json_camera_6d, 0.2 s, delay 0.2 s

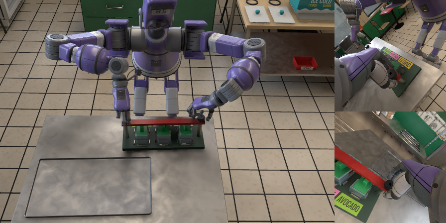R -174 27 1476, -3 71 70, 12 70 -70, 43, tips 15 17 125, 24 76 126, 6 76 126, -10 42 61. L 142 22 1494, -2 71 71, 95 24 -21, 44, tips 15 -16 124, 24 -75 126, 6 -76 125, -10 -40 62. Base. Camera 2019, 3 -71 -70
{"right": {"position": [-0.174, 0.027, 1.476], "rotation": [0.992, -0.061, 0.110, 0.121, 0.700, -0.704], "gripper": 0.043, "thumb": [0.015, 0.017, 0.125], "index": [0.024, 0.076, 0.126], "middle": [0.006, 0.076, 0.126], "ring": [-0.010, 0.042, 0.061]}, "left": {"position": [0.142, 0.022, 1.494], "rotation": [0.314, -0.666, 0.677, 0.949, 0.235, -0.208], "gripper": 0.044, "thumb": [0.015, -0.016, 0.124], "index": [0.024, -0.075, 0.126], "middle": [0.006, -0.076, 0.125], "ring": [-0.010, -0.040, 0.062]}, "base": [0.000, 0.000, 0.000]}

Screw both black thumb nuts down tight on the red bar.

{"right": {"position": [-0.174, 0.027, 1.476], "rotation": [0.602, -0.550, 0.578, 0.798, 0.441, -0.411], "gripper": 0.044, "thumb": [0.015, 0.018, 0.125], "index": [0.024, 0.076, 0.126], "middle": [0.006, 0.075, 0.126], "ring": [-0.010, 0.040, 0.066]}, "left": {"position": [0.143, 0.022, 1.493], "rotation": [-0.470, -0.627, 0.622, 0.883, -0.315, 0.349], "gripper": 0.043, "thumb": [0.015, -0.018, 0.124], "index": [0.024, -0.076, 0.126], "middle": [0.006, -0.076, 0.125], "ring": [-0.010, -0.040, 0.065]}, "base": [0.000, 0.000, 0.000]}
